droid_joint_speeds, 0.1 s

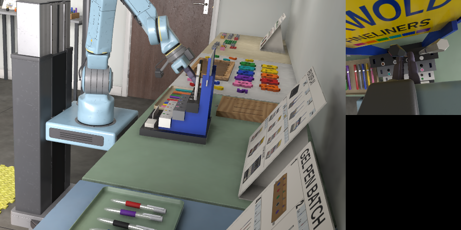R joints 70 10 33 113 35 37 -85, 488 -253 178, 68 3 -73, 5 -100 1, 8. Torso joints 331. Base. Camera 667 -1573 494, -17 93 -31, 97 21 9

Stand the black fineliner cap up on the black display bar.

[0.00, 0.02, 0.01, 0.03, 0.04, -0.05, -0.03, 1.00, 0.000, 0.000, 0.000, 0.00]
